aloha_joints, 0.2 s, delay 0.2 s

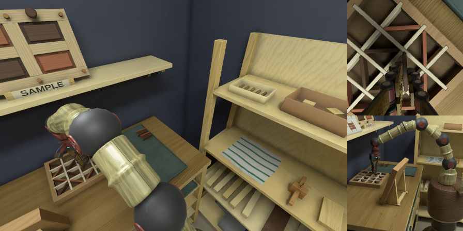R joints 10 22 24 73 -6 58 60, 694 -136 82, 4 -10 -99, -91 -41 1, 7. Torso joints 123. Base. Camera 21 114 771, 38 -71 -59, -88 -48 1
[0.167, 0.387, 0.421, 1.268, -0.108, 1.008, 1.040, 0.05, 0.123, 0.000, 0.000, 0.000]

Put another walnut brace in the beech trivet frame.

[0.162, 0.385, 0.424, 1.271, -0.106, 1.002, 1.036, 0.00, 0.123, 0.000, 0.000, 0.000]
